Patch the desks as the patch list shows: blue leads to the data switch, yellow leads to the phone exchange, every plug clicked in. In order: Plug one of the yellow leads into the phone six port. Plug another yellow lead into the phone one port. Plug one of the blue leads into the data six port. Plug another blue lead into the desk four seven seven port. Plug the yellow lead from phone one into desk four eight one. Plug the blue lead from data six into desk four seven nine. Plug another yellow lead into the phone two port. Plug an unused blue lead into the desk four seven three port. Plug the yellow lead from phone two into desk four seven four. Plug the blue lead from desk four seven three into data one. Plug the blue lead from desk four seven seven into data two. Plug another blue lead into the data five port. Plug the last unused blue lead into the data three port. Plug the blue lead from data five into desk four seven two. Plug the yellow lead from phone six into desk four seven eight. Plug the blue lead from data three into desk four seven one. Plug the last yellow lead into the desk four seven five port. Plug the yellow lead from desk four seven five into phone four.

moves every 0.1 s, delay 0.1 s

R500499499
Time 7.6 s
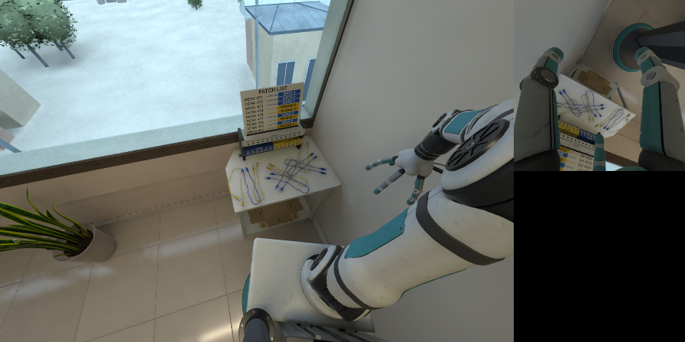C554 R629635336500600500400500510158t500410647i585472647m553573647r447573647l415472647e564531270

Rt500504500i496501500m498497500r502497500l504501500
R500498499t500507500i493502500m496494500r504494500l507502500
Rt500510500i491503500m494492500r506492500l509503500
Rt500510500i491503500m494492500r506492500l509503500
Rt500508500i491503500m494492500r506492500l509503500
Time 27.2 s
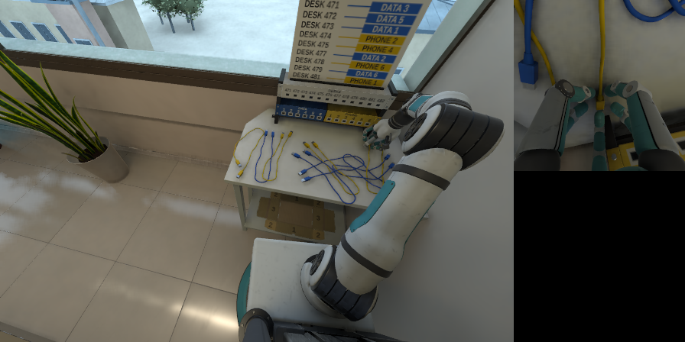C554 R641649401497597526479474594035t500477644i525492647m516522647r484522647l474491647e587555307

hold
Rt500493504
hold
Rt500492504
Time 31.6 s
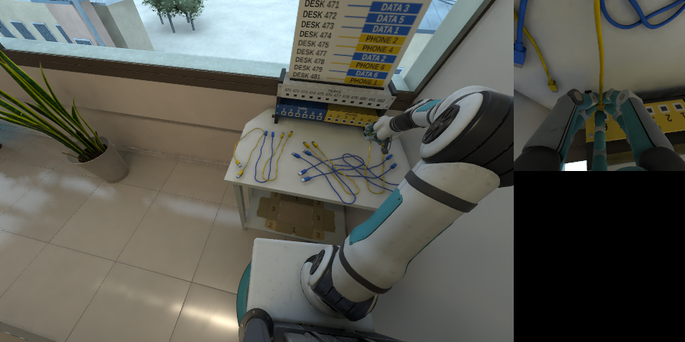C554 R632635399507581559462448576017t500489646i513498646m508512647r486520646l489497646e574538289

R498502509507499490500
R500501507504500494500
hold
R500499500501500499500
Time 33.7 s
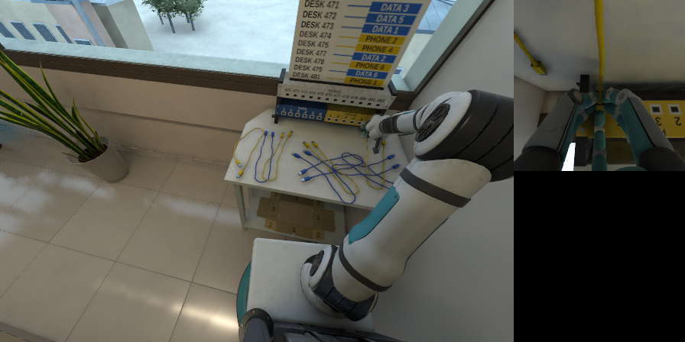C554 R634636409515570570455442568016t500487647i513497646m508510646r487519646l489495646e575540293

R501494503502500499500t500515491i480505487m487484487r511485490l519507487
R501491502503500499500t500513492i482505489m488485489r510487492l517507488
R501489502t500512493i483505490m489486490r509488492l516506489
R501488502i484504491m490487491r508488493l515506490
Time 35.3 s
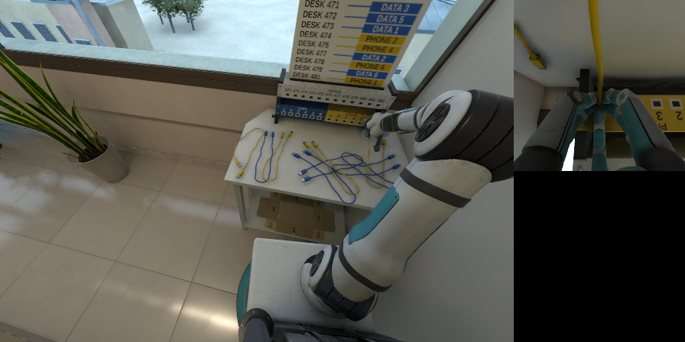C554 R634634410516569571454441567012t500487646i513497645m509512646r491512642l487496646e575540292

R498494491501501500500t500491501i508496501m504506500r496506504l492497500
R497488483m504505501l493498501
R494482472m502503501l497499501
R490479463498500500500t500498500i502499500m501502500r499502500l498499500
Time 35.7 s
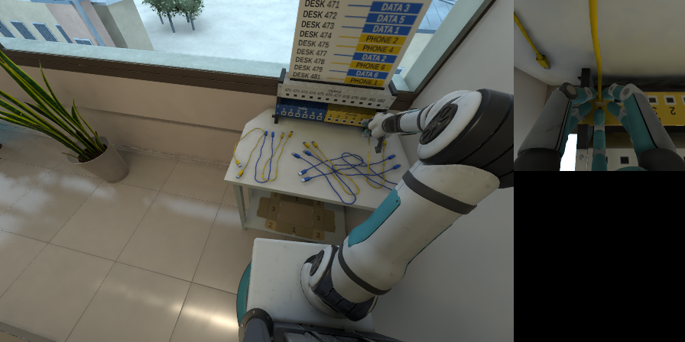C554 R633630405516568571455441567027t500478647i520494646m512517646r488517646l480493646e573538289

R479481459495496501500t500495500i505498500m503504500r497504500l495499500
R467487463492492502500m503504500r497504500
R454497481488487503500
R445505499485482503500l498499500
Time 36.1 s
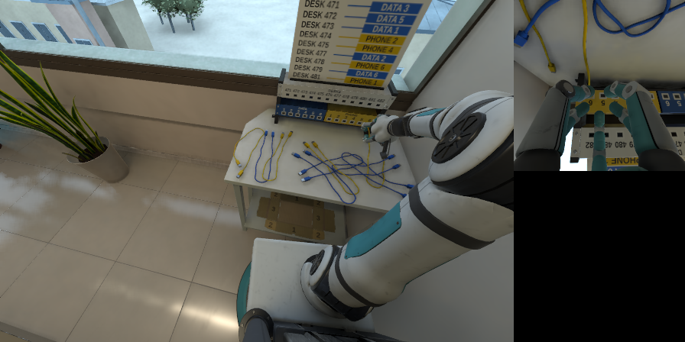C554 R619624390507576565449447568036t500474647i525492646m515521646r485521646l475492646e563531275

R442509509483480501500
R441510511482480499500
R441510512482480498500
R442510511483481496500
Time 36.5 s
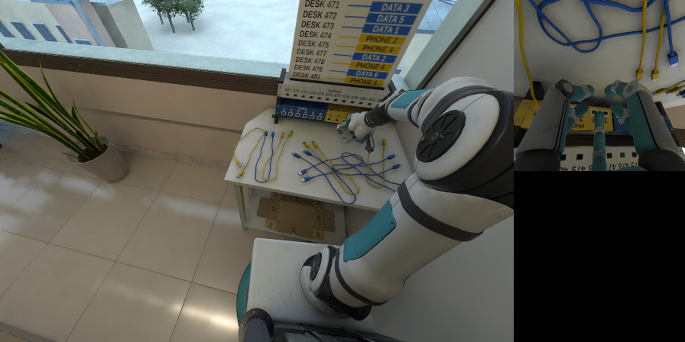C554 R597628393493588546432462563037t500473647i526492646m516522647r484522646l474492646e561532278

R448511510485484495500
R457513508488488496500
R473513505491492498500
R487511502494496499500
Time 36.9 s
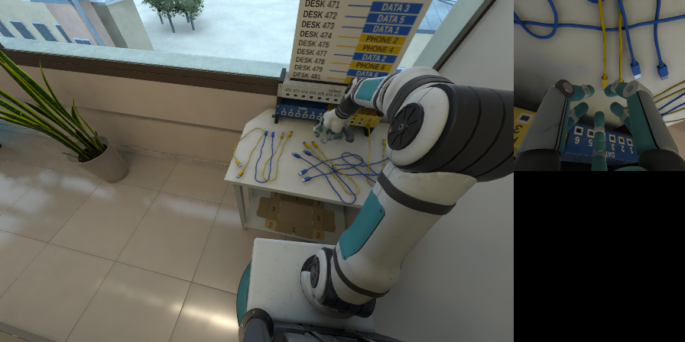C554 R576634396492596525418479553037t500473647i526492646m516522647r484522646l474492646e559535288

R496507500
R499503499499499500500
hold
hold
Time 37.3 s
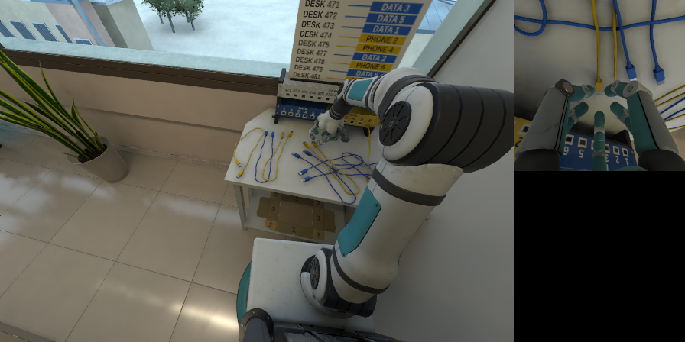C554 R574637397492598521416482551037t500473647i526492646m516522647r484522646l474492646e559537292

hold
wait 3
R500509500
R501519500500501500500
R501523500
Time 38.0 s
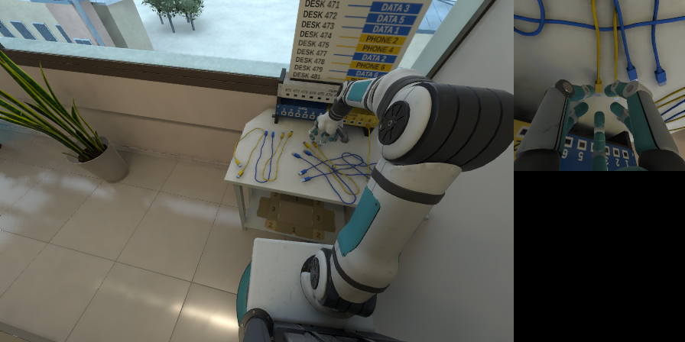C554 R574640397492598521416482551037t500473647i526492646m516522647r484522646l474492646e559537293

R501521500
R500517499
R500513499
R500508499
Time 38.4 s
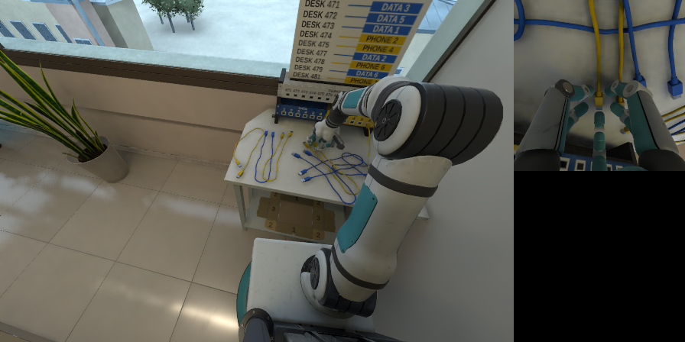C554 R574648397492598521416482552037t500473647i526492646m515521646r484522646l474492646e559539296

R501506499
hold
Rt500502501i498500501m499498501r502498501l503501501
Rt500503501i497500501m498497500r502496500l504501500
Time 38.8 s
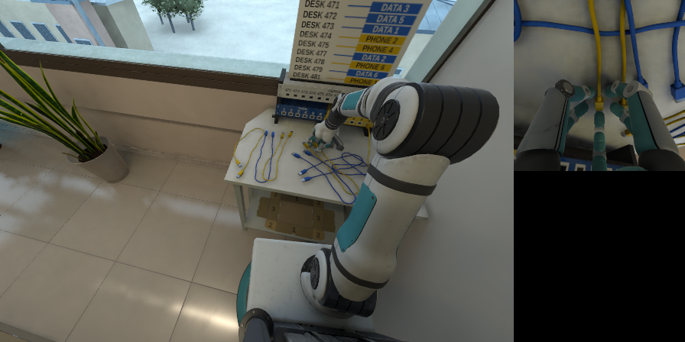C554 R575649398492598521416483552035t500476646i525493646m515521647r484522647l475492647e560539298

Rt500503501i496500501m497496500r503496500l505502500
R500504499t500504501i496501501m497496500r500500499l505502500
Rt500504500i496501500m497496500l505502500
Rt500504500i496501500m497496500l505502500
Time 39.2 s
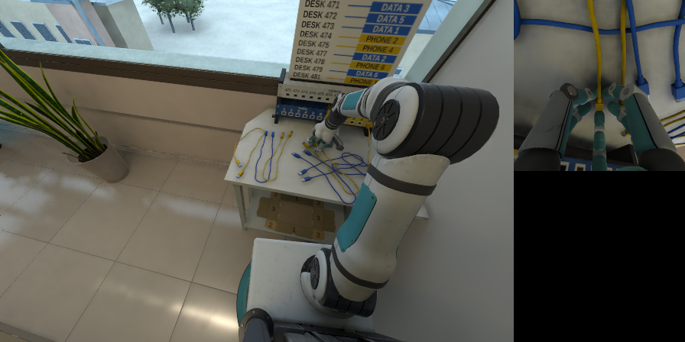C554 R575649398492597521416482552028t500481646i519494646m512517647r485521647l480494647e560539298

Rt500504501i496501501m497496500l505502500
Ri496501501m497496500l505502500
Rt500497501i498500501m497495500l506502500
Ri501499500m497495500l506502500
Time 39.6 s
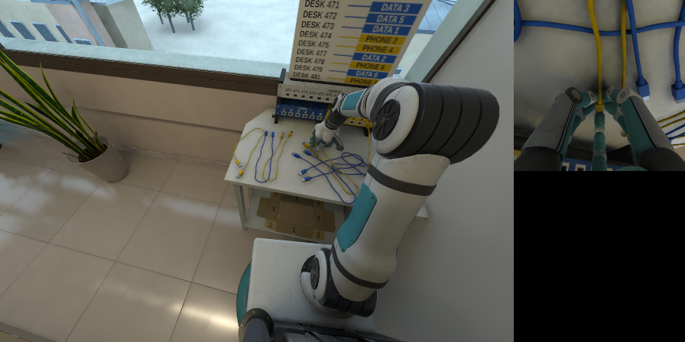C554 R575650398492597521416482552022t500486647i515496647m509513647r484523647l485496647e560539298

Rt500499500i499500500m499498499l502500499
Rt500507497i491503495m494492494r505493496l510503494
Rt500513494i483506490m489486488r510486492l517506488
Rt500516491i477507485m486481484r514481488l523508484
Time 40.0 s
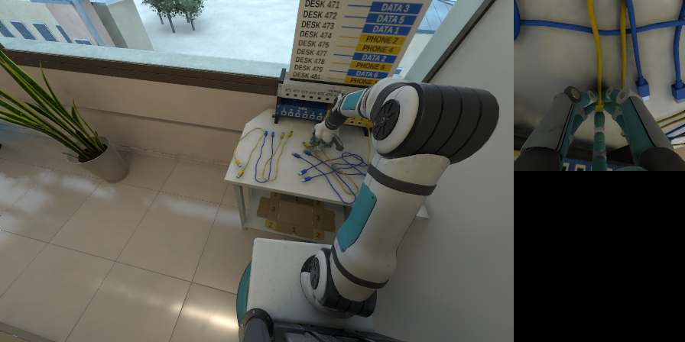C554 R575650398492597521416482552020t500486646i514496646m508511647r485522646l488496647e560539298

R500501499
R500500498r511485491l521507485
R500498498i479506486r512485491
R500495498
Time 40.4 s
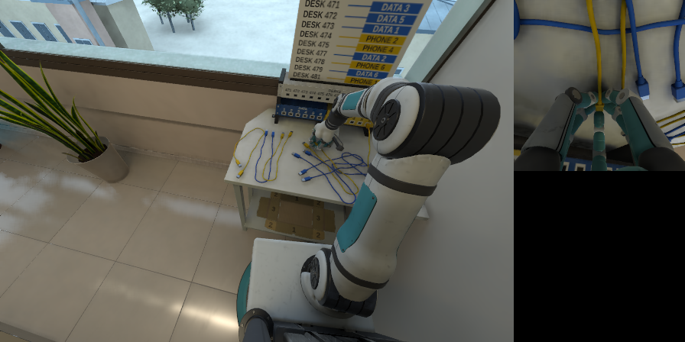C554 R574649397492597521417482552017t500487645i513497646m508510646r486519644l488496646e560539297

R500491499
R500487499
R501484499
R501483499
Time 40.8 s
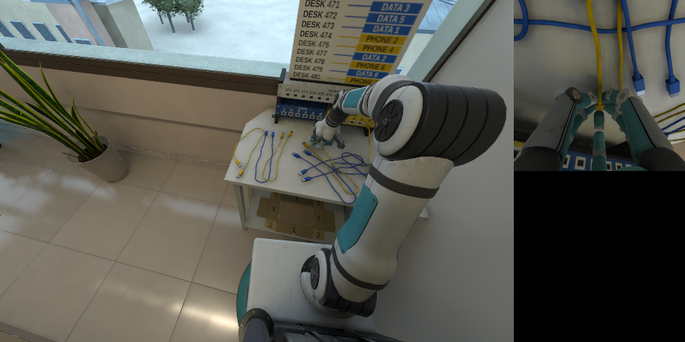C554 R574646397492598521416482552017t500487645i513497646m508510646r486519645l488496646e559538296

R501487500
R500493499
hold
hold
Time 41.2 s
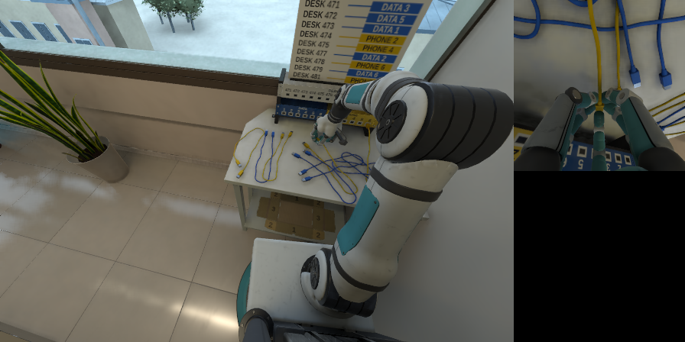C554 R574641397492598521416482552017t500487645i513497646m508510646r486519645l488496646e559537294

hold
R502495500501501500500
R504489501504503500500
R511486505510510499500
R517488508515517498500
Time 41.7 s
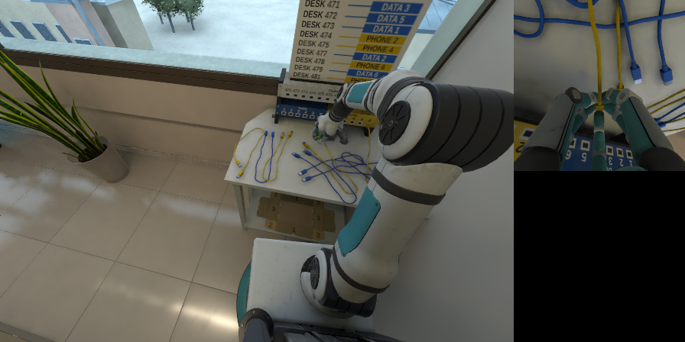C554 R576639398493597525418480554017t500487645i513497646m508510646r486519645l488496646e559537292

R522490511519523499500
R522493514522526501500
R520497517522524503500
R515500518519520503500
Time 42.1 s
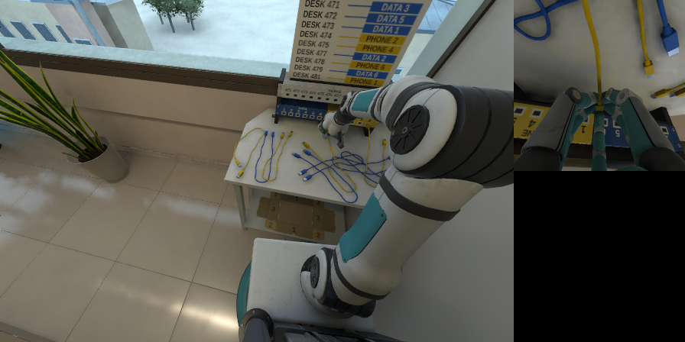C554 R585635405507585552440462571017t500487645i513497646m508510646r486519645l488496646e558534286

R510502515514514503500
R504502511509508502500
R502501506
R501500502502501500500
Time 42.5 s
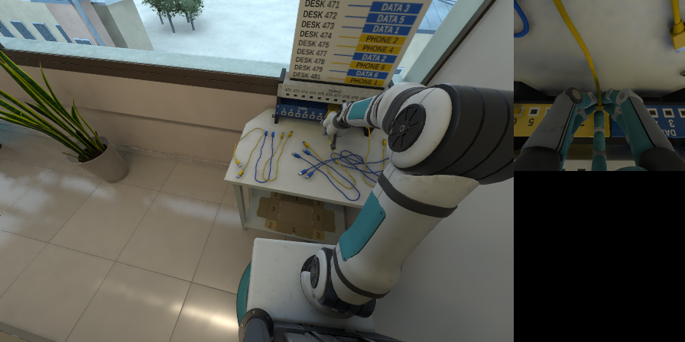C554 R588636411514575564455447572017t500487645i513497646m508510646r486519645l488496646e558534287

hold
hold
hold
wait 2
R502499504
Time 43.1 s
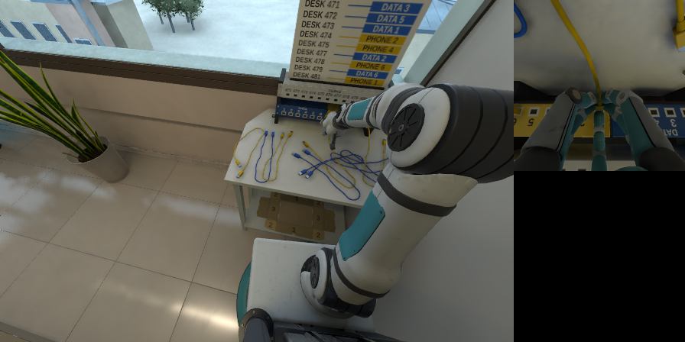C554 R589636412514575565455446572017t500487645i513497646m508510646r486519645l488496646e558535287

R504499509
R504499510501500500500
R503499508
R502498507
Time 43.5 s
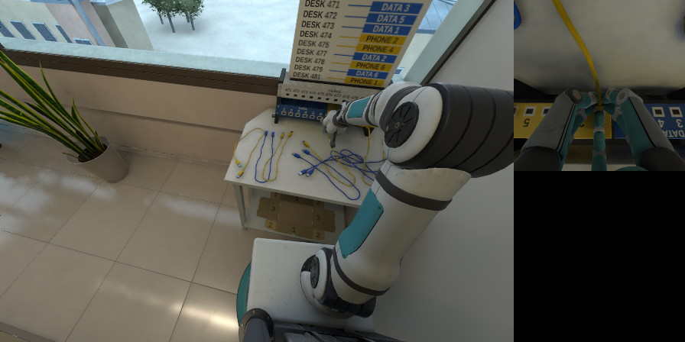C554 R590636416515574565455446571017t500487645i513497646m508510646r486519645l488496646e559536290

R502499507
R502499507502501500500
R502499506504501499500
R502498506505500499500
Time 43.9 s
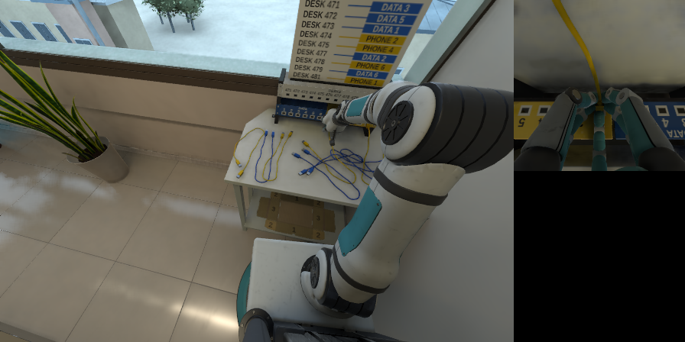C554 R590636418515573566456445571017t500487645i513496646m508510646r486519645l489496646e560537292

R502498505505500499500
R502497505
hold
hold
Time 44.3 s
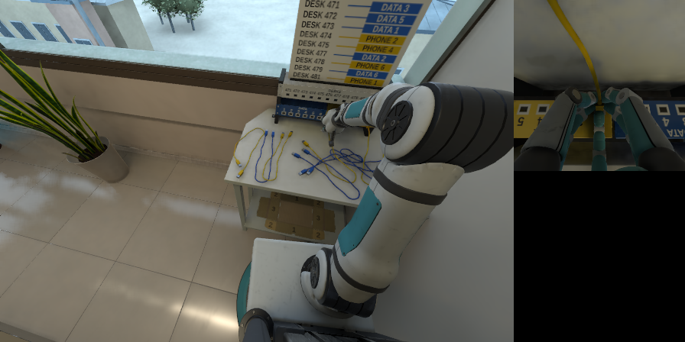C554 R590636419516570569455443568016t500487646i513496646m509510646r486518645l489495646e560537293

R502493503502500500500t500513493i481506488m487485487r510487492l519507487
R502491501503500499500t500511494i483505490m489486489r509489493l517506489
R502489501503500499500t500510495i485505491m489487490r508490494l516506490
R501488501i485504492m490488490r507491494l515505490
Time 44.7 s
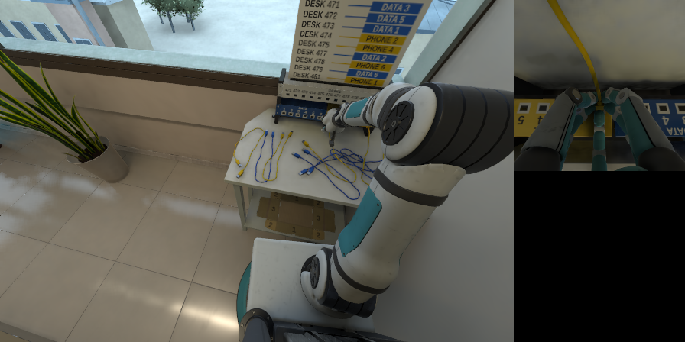C554 R591635419516570570455442568014t500487645i513496645m508510647r489516644l488496647e559536291

R502489504t500509495i486504492m490488490r504494496l514505490
R502494507t500508496i487504493m490488491r501499500l514505491
R503495509m491488491
R503495510m491489492r500500501
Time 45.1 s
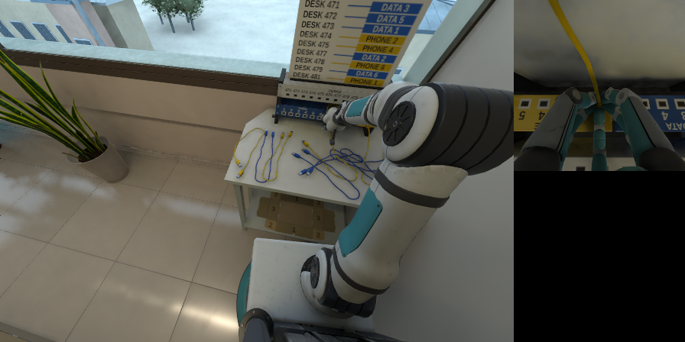C554 R591633420516570570455442568010t500487645i513496645m509510647r492511641l488496647e560536292

R503495511i488504493
R503495510l513505492
hold
Rt500506497i491504495m493493494r498503501l509504494
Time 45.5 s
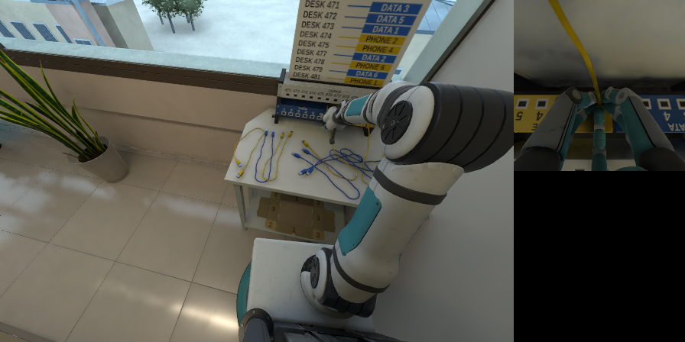C554 R591634421516570570455442568010t500487646i513495646m509510647r492511641l489495647e560537293

Rt500505498i493503497m494494496r496505503l507504496
hold
Rt500505498
R501498504t500502499i496502498m496498497l504503497
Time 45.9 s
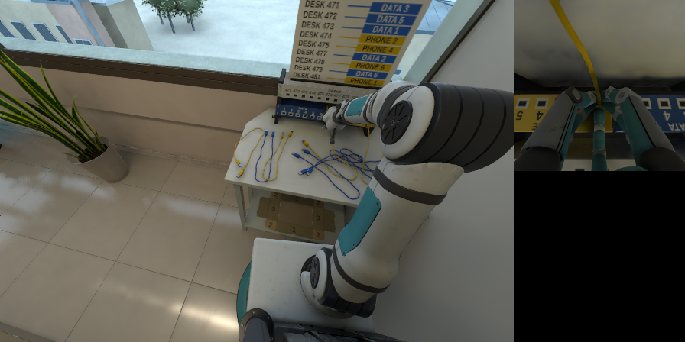C554 R591633421516570570455442568014t500486646i514495646m510509647r490514643l488495647e560537293

R500500500t500497500i502500500m500503499r498503503l497501499
R500500498t500493501i506499501m503507500l492499500
R499499497t500492501i507498501m503507500r499502502l492498500
R498495491i507498501r499502502
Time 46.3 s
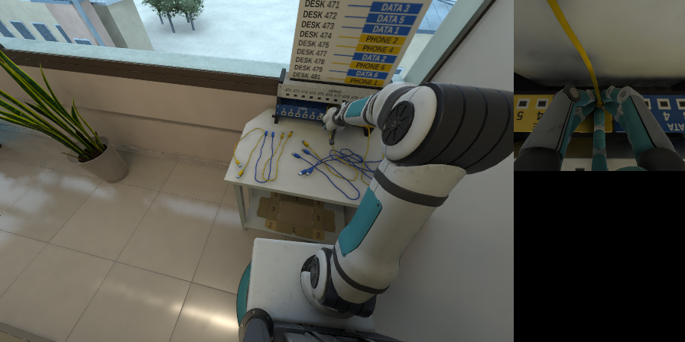C554 R591634420516569571455441567021t500481647i517494646m511514646r488516646l484494646e559537292

R497489484501501501500t500498500i503499500l497499500
R496483475501506507500l499500500
R495482470500512514500t500499500i501500500m501501500r499501500l498500500
R494484471500519522500t500495500i505499500m503504500r497504499l495499500
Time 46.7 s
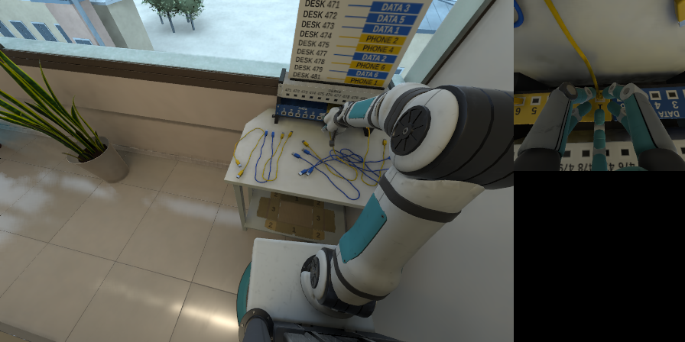C554 R588628411515569570467436570028t500478647i521493647m513518647r487518647l479493646e557533281

R494488474499525527500m503504500
R495491477498528528500
R494494478497528528500l498499500
R493496479496529528500
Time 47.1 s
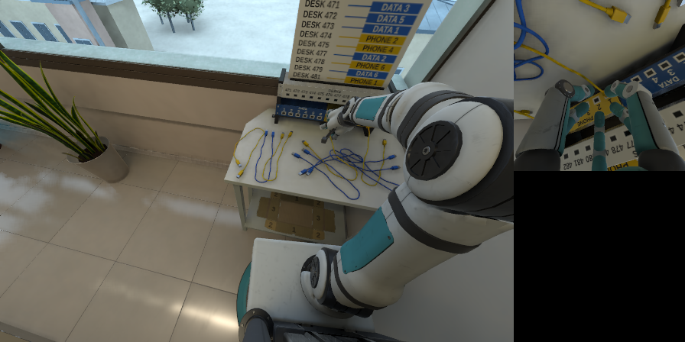C554 R586624401513575564515434574037t500473647i525492647m515521647r484522646l475492646e555531274

R493498480496530528500
R492499482495531526500
R491500483494531525500
R491502484493531524500
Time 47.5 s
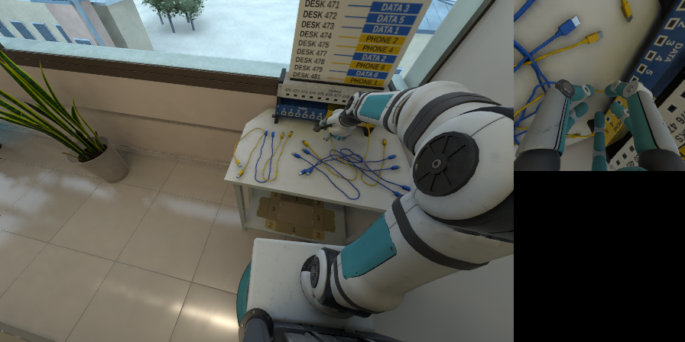C554 R582624392507584553574460554038t500473647i526492647m516522647r484522646l474492646e554530269

R491503484493532523500
R490503484492533521500
R490502484491534520500
R491503485490534519500
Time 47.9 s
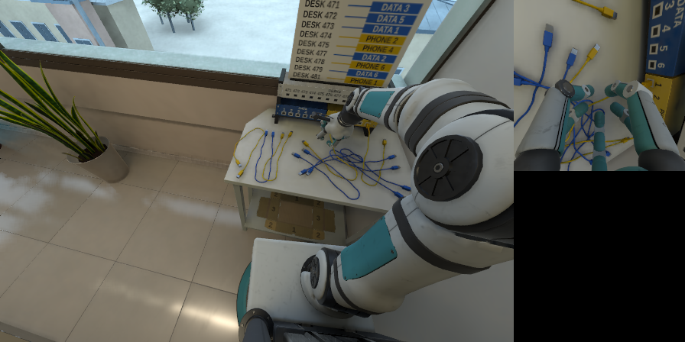C554 R577626385502591540599492513038t500473647i526492647m516522647r484522646l474492646e553530268

R491503485489535518500
R491503485489536516500
R490504484488536514500
R490504484487536513500
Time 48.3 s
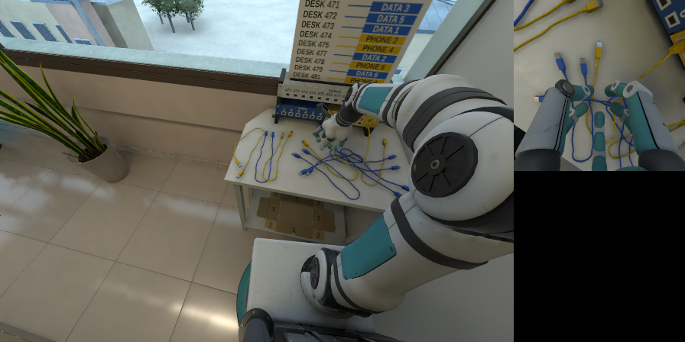C554 R573628379497596527594512468038t500473647i526492647m516522647r484522646l474492646e554530270

R490504484487536511500
R489504484486536509500
R489504483485537508500
R489505482484537506500
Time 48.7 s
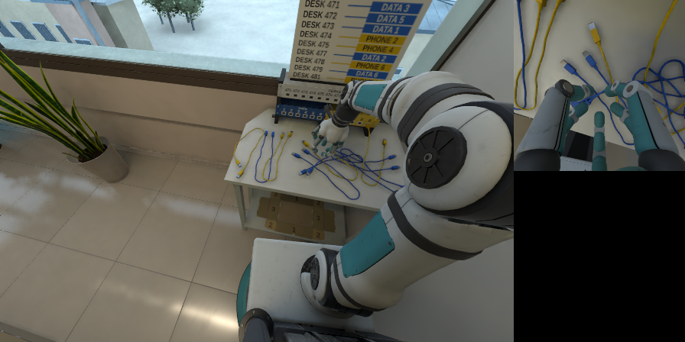C554 R568630372492599510561513422038t500473647i526492647m516522647r484522646l474492646e554530272

R489507481483535504500
R489510483483532501500
R491512486484527500500
R495510491488519500500
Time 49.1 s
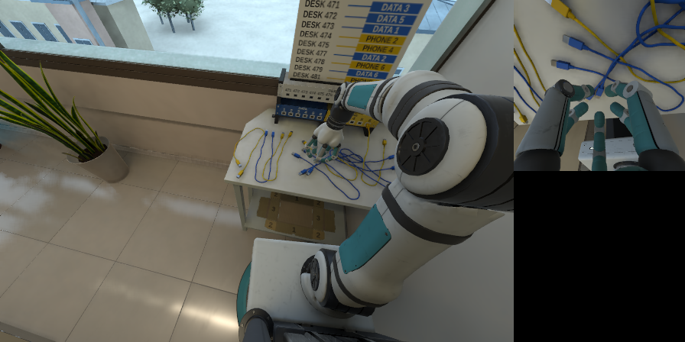C554 R563634364488599491515492401038t500473647i526492647m516522647r484522646l474492646e554531277

R498508496492512500500
R500504498496506500500
R500502499
R501500499500501500500
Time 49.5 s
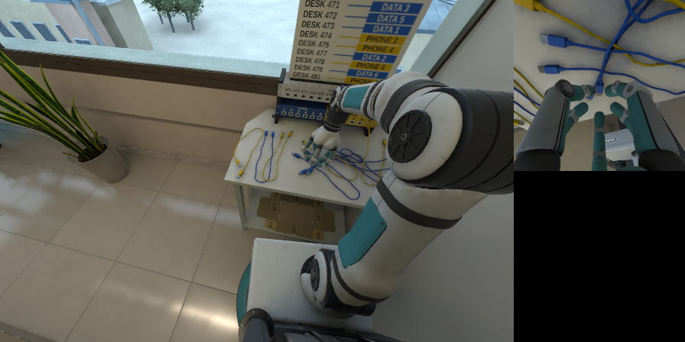C554 R562637362486597482499482402038t500473647i526492647m516522647r484522646l474492646e555533282

hold
R501499499
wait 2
R500500498501503501500
R500502496503505503500
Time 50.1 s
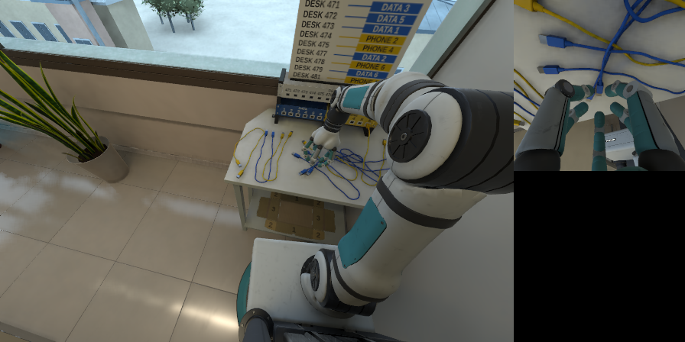C554 R562637362486597482499482402038t500473647i526492647m516522647r484522646l474492646e555533283

R500504495504506504500
R500507495504507504500
R499510495503507504500
R500513496504507504500
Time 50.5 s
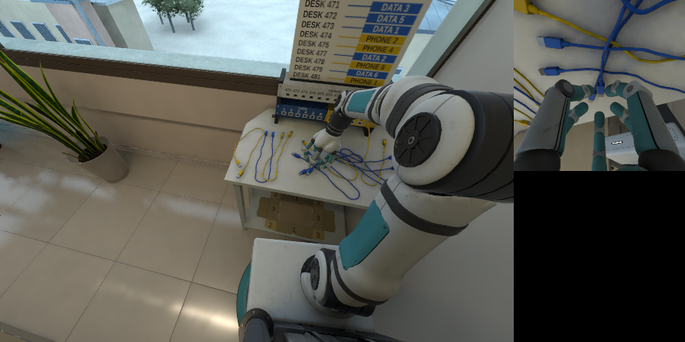C554 R562640361479597489489487401038t500473647i526492647m516522647r484522646l474492646e556532279

R500515496503505503500
R500517496502504503500
R500515498
R501512499
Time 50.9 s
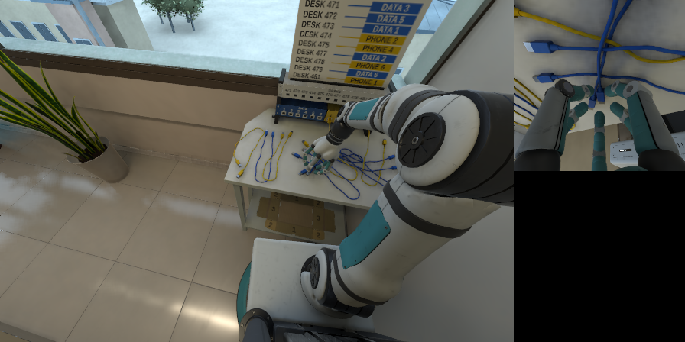C554 R561646360474597494483490402038t500473647i526492647m516522647r484522646l474492646e556532280

R500508499
R500505499
Ri502499501
R500503499
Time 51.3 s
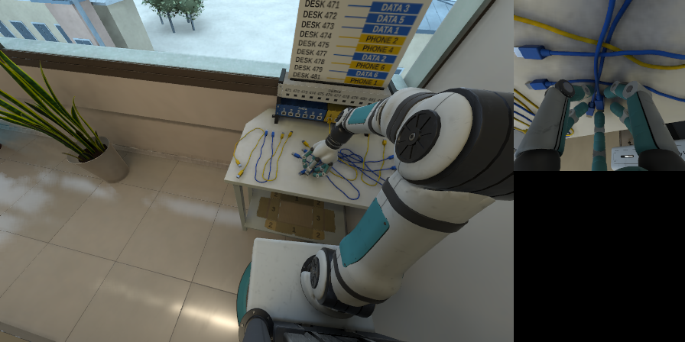C554 R561649360474596495483490402037t500473647i523493645m516522647r484522646l474492646e557533281

R500502499500500500500t500502500i502499502m499499500r501499500l501500500
Rt500505500i499500502m497496500r502496500l504501500
hold
R499502498t500505500i498500502m497496500r503496500l504502500
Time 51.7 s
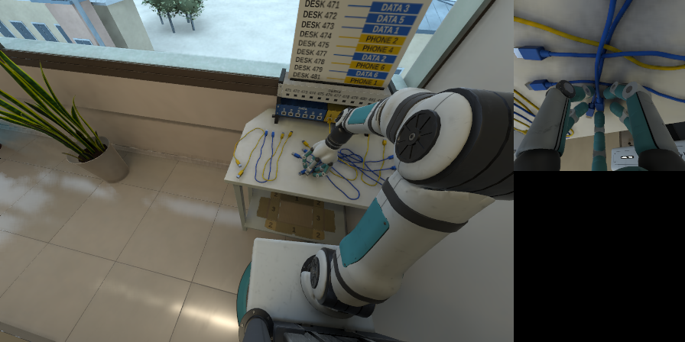C554 R561649360475597495483491402035t500475647i522494645m515520647r484521646l475492647e557532281

Rt500505500i498500501m497496500r503497500l505502500
Rt500505500i502499501m497496500r504497500
R500503499t500506500m497495500r504496500l505501500
Rt500507499m497495500l505501500
